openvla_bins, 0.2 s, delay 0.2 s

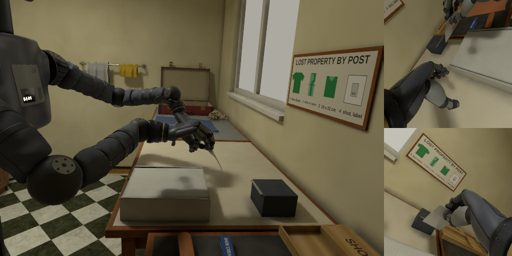R 52 58 797, 72 66 20, 69 -71 -14, 0, tips 16 42 123, 21 53 125, 3 53 125, -12 53 120, -28 51 110. L -38 72 1005, -16 98 14, -81 -21 55, 78, tips 15 0 124, 21 -94 126, 4 -93 125, -12 -94 121, -27 -93 108. Base. Camera 442, 5 -97 -23

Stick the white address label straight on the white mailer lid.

113 127 129 129 129 126 0 128 128 128 128 128 128 128 128 128 128 128 128 128 128 128 128 128 128 128 128 128 209 128 128 128 128 128 128 128 128 128 128 128 128 128 128 128 128 128 128
